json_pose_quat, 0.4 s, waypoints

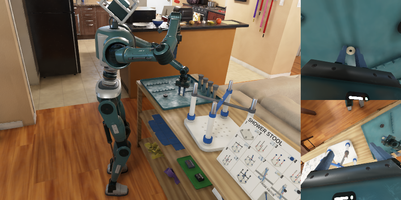R 377 -178 478, 0 0 -100, 0 100 0, 110. L 558 175 17, -1 1 -100, -86 50 1, 26. Base. Camera 85 -1550 909, 11 87 -48, 99 -10 4
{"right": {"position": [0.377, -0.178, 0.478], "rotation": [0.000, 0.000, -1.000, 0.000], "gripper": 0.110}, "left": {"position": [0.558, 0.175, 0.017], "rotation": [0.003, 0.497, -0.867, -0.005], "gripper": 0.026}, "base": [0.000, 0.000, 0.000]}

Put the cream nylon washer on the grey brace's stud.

{"left": {"position": [0.548, 0.239, 0.164], "rotation": [0.000, 0.597, -0.802, -0.007], "gripper": 0.001}}
